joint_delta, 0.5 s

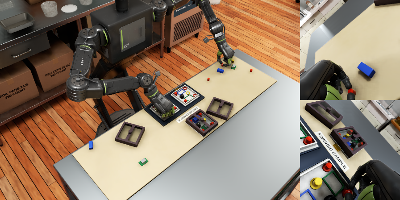R joints 87 45 -99 118 -132 62 -115, 470 -107 37, 1 -1 -100, 94 35 0, 2, tips 18 33 107, 19 57 108, 6 45 64, -10 43 58, -22 41 52. L joints 72 97 -91 119 60 -40 37, 393 430 18, 0 0 -100, -100 -1 0, 1, tips 18 -34 106, 19 -57 108, 6 -44 68, -10 -40 60, -21 -39 55. Torso joints 439. Base. Camera 1146 -780 1122, -53 45 -72, 65 76 0

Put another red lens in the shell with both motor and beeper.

R508503504504511505495506t500497499i499506500m500500506r500499503l501498503 L500501500501499500500499t500498499i501504498m500499497r500499498l500499498 B500500500
